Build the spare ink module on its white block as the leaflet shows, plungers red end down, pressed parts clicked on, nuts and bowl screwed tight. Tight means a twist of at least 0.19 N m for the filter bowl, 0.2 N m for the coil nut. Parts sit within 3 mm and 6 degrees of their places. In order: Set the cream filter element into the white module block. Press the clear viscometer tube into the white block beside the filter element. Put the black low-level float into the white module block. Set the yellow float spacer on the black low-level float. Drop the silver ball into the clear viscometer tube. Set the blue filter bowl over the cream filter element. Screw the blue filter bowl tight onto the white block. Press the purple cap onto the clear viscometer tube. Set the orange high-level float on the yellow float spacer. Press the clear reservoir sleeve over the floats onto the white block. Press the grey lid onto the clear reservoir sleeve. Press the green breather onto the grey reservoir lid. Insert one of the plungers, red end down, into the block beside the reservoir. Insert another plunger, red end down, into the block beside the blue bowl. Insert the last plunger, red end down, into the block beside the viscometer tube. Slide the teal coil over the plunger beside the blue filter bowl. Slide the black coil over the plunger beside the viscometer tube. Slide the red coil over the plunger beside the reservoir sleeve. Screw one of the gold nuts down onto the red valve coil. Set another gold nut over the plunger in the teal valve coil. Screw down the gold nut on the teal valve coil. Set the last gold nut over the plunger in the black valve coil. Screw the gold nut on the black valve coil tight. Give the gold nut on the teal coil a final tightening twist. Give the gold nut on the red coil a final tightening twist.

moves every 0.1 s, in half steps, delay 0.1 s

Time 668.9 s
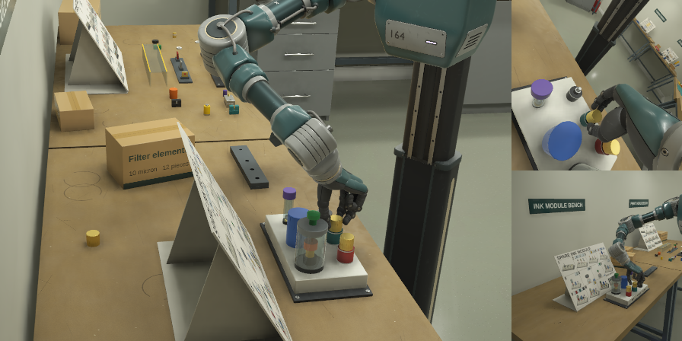C526 R553680576501600500566500575028t515526624i523569626m506570625r490542556l478541552e497607618

R504500498499378503500r500498506l501499506
R503500501499378503500r500500504l501499504
R503500501499378503500r500501503
R504500500499380503500r500500502l500500502
R504500500501380502500t500503500i500495500m500496500r500499502
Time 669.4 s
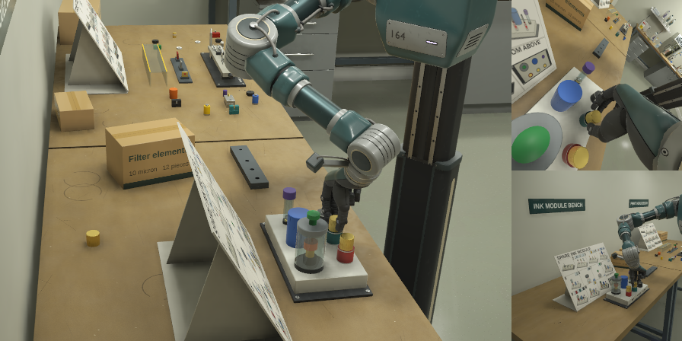C526 R553680576501600500465501594027t515526624i523568626m506568625r490541564l479539558e509601601

R504500500501380502500t500509500i500494500m500495500
R503500501501394502500t500504500i500493500m500495500r500500501
R504500503500436500500t500499500i500498499m500495500
Rt500508498i499493498m500496498r500500499l500500499
R503500501500498500500t501522492i498488495m500491495r500500497l501500497
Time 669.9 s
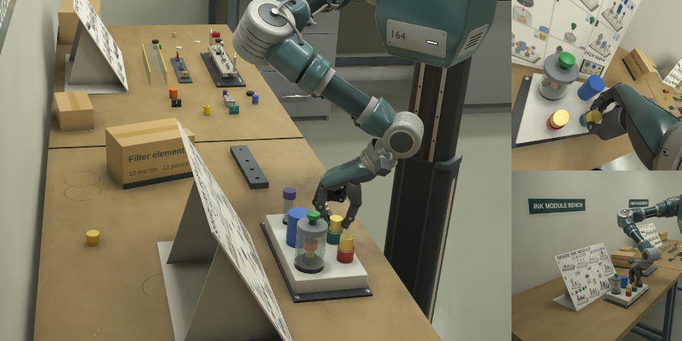C526 R553680576500600500404500528021t516528625i524564626m506563626r490540566l479539560e514592595

Rt503533486i497482494m500486493
R504498500500508500500t503533486r500500497l501501497
R503498501500532500500i497482493m499486493r500500497l501500497
R502498499500554500500m499485493r500500497
R503498501500564500500r500500497l500500498
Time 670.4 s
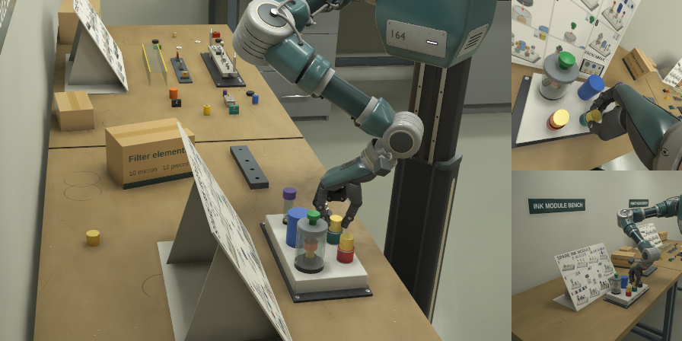C526 R554681576500600500409500541017t514531624i524562626m506563625r490540561l479539555e514595596

R503498501500566500500r500500497l500500498
R503498501500566500500
R503498501500566500500t507532486r500501498l500501498
R501498502499566498500
R501498502497566499500
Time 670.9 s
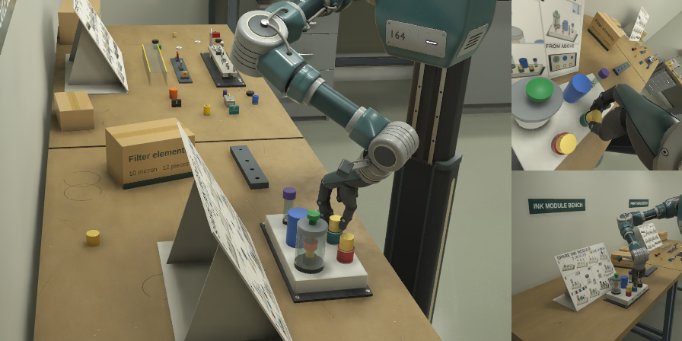C526 R553681576500600501447499585017t513531624i524562625m507563625r491540558l479540552e511601600

R503498501498564501500r499501499l500501499
R503498501500564500500e482510521
R503498501500566500500
R503498501499560498500t511532486i497484494m498484492r500502499l500501499
R504498500500476500500
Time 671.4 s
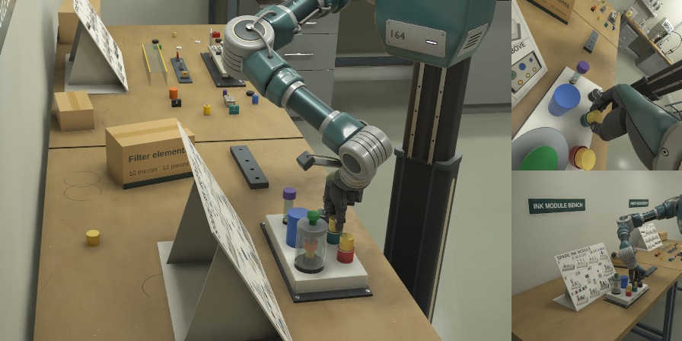C526 R553681576499600500496500600016t509531623i524560625m507564625r490541557l478541551e507603604

Rt515532486m499483492
hold
hold
hold
R501498502t505517495i498491497m499492497
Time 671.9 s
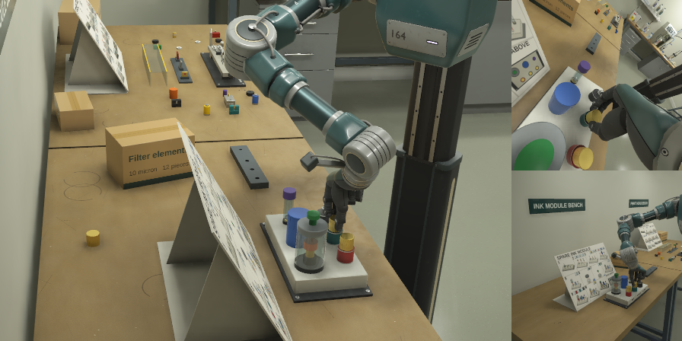C526 R553681576500600500486500599016t513531624i524561626m506563625r490543556l478542551e508603603

Rt500501500i500501500m499500500
R501496502499500498500t500499500m500501500
R503494501t501499500i500502500m501502500
Rt501499500i500502500m501502500
R503494501t501498500i500503500m500502500
R503484501t501495500i500506500m500505500r500499504l500499503
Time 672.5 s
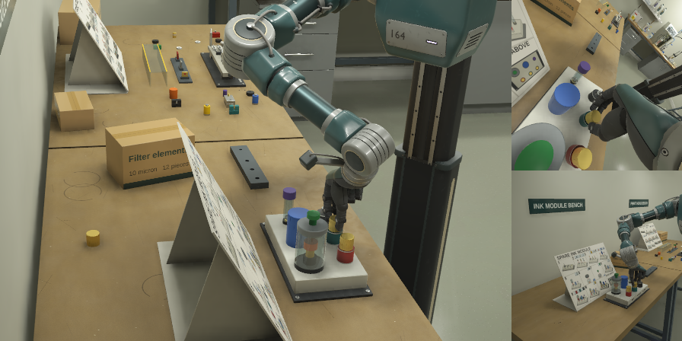C526 R553680576501600500486500599022t513528624i525564626m506566625r490543556l478542551e507602603

R503468501t501497500i499503500m500502500
R503444501t501497500i499504500m500503500l501497504
R503422501t501499500r500497504l501499504
R500396500i500501500r500498504l500500503e485426492
R497378499500498500500l500500503e483402493
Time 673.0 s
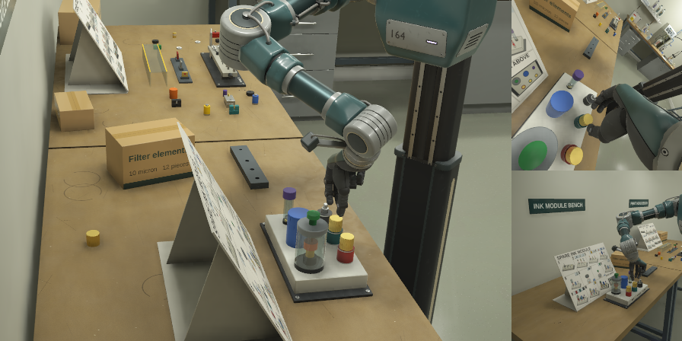C526 R553669576501600500486500599031t514524624i524570626m506570625r490541561l479539555e505597604

R485368497501488502500r500500502e486378496
R468370495501476502500r500500502e491366505
R442382490500466500500r500500502l501500502e492358520
R418400487500460500500e495370532
R396424483501456502500e499378541
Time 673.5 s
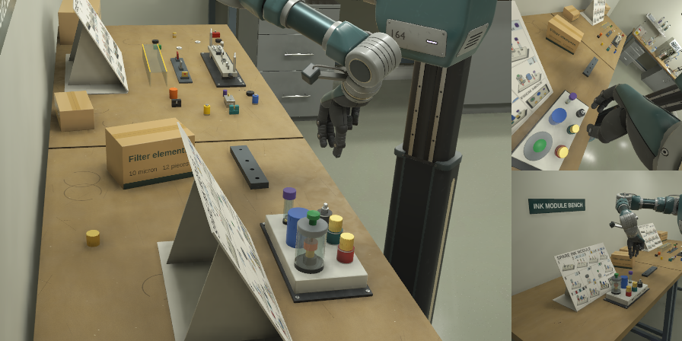C526 R544635574501600499468501595031t514524624i524570626m506570625r490540565l479539559e501559607

R381446480501454502500e504392546
R371464475501450502500e495430546
R371474474501446502500e477468551
R369480475501442502500e467490554
R367480475499442503500e465496557
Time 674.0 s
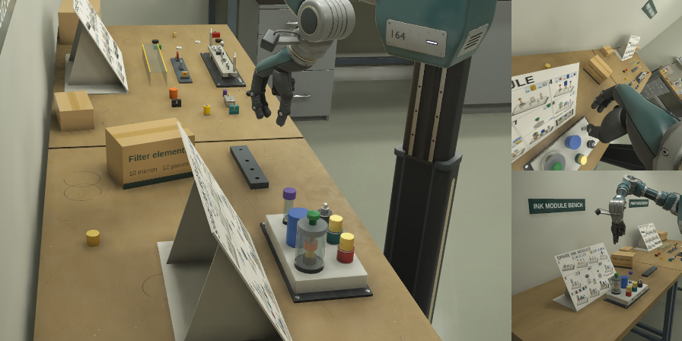C526 R512623568501600500431501572031t515524624i524570626m506570625r490540566l479539560e497543620

R368478477499442503500e459506564
R368478482499440503500
R367478489499440503500
R368474498499440503500
R370468510499440503500
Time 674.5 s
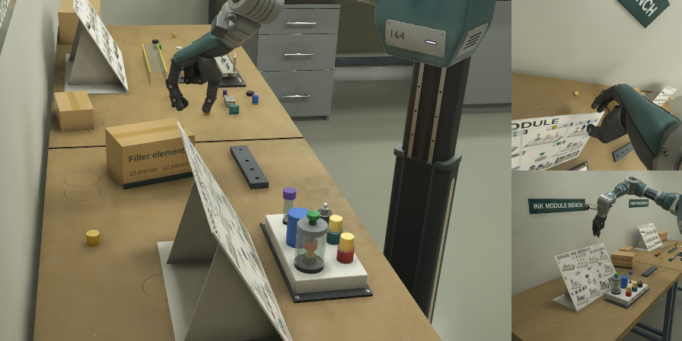C526 R480618564501600500405501533031t515524624i524570626m506570625r490540566l479539560e490543634

R373466525499442503500
R378466542496444502500e469534607
R384474555496446502500e472544610
R396512560499448503500
R410558552499450503500
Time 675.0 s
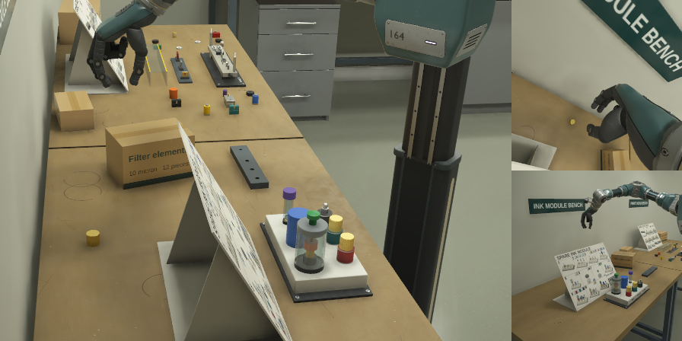C526 R445610573501600500402501478031t515524624i524570626m506570625r490540566l479539560e481551664

R442602535499454503500
R469626519499460503500
R492638506500468500500
R501640502500478500500e490568494
R504640500e491566480
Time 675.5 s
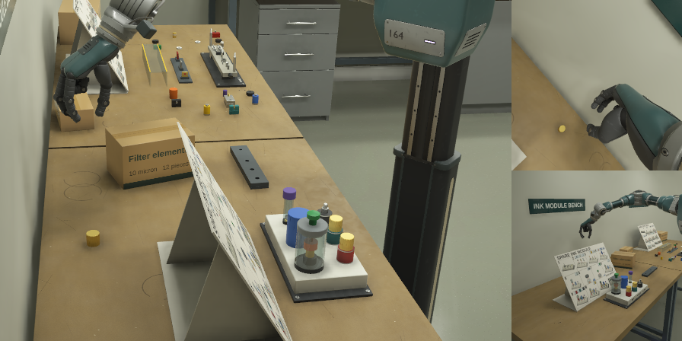C526 R433634580500600500415500447031t515524624i524570626m506570625r490540566l479539560e479563670

R503640501498496501500e493562465
R504638500
R506632499
R504614500
R504592500
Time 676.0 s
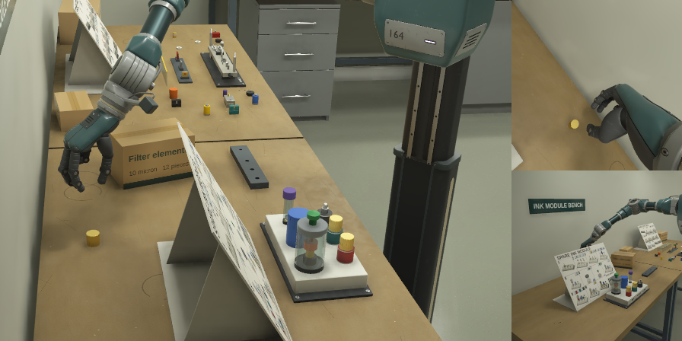C526 R433670580501600500418500443031t515524624i524570626m506570625r490540566l479539560e477579662

R504564500
R504542500
R503518501
R503504501
hold
